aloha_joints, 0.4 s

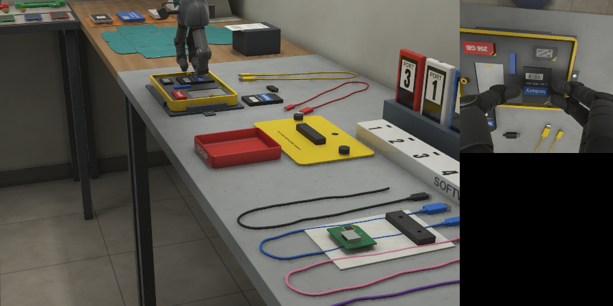R joints -32 125 29 116 -71 23 92, 637 -481 898, -1 0 -100, 70 71 0, 53, tips 0 -38 162, 15 37 164, -15 37 164. Torso joints 498. Base. Camera -637 -1195 1278, 83 41 -37, 44 -90 -1
[-0.551, 2.174, 0.513, 2.019, -1.232, 0.400, 1.611, 0.35, 0.000, -0.038, 0.162, 0.015, 0.037, 0.164, -0.015, 0.037, 0.164, 0.498, 0.000, 0.000, 0.000]

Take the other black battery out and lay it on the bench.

[-0.559, 2.173, 0.511, 2.020, -1.226, 0.394, 1.618, 0.35, 0.000, -0.039, 0.162, 0.015, 0.037, 0.163, -0.015, 0.036, 0.164, 0.498, 0.000, 0.000, 0.000]
